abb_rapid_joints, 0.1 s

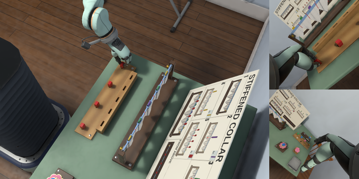R joints 156 93 -115 111 -105 89 -161, 468 -286 383, 0 0 -100, 100 0 0, 81, tips 13 -10 103, 18 89 104, 3 90 105. L joints 56 79 -59 118 64 -69 86, 512 285 33, 0 0 -100, -100 -1 0, 0, tips 13 -31 104, 13 -50 105, 5 -37 59. Torso joints 205. Camera 819 -183 904, -22 40 -89, 88 48 0
T_ROB_R: MoveAbsJ [156.0,92.9,-114.9,111.3,-105.0,89.3,-161.1], vmax, fine, tool0;
T_ROB_R: g_MoveTo 80.6;
T_ROB_R: Set_thumb [12.6,-10.3,103.3];
T_ROB_R: Set_index [17.8,89.0,104.3];
T_ROB_R: Set_middle [3.4,89.6,105.3];
T_ROB_L: MoveAbsJ [55.9,78.8,-58.9,118.5,63.6,-68.9,85.7], vmax, fine, tool0;
T_ROB_L: g_MoveTo 0.0;
T_ROB_L: Set_thumb [12.7,-31.2,103.8];
T_ROB_L: Set_index [13.4,-49.5,105.0];
T_ROB_L: Set_middle [5.5,-36.9,59.3];
Set_torso [205.3];

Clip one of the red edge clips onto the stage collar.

T_ROB_L: MoveAbsJ [58.7,79.9,-58.0,118.9,68.2,-71.0,84.8], vmax, fine, tool0;
T_ROB_L: Set_thumb [16.9,-60.0,88.4];
T_ROB_L: Set_index [19.2,-21.4,88.7];
T_ROB_L: Set_middle [5.5,-36.9,56.5];
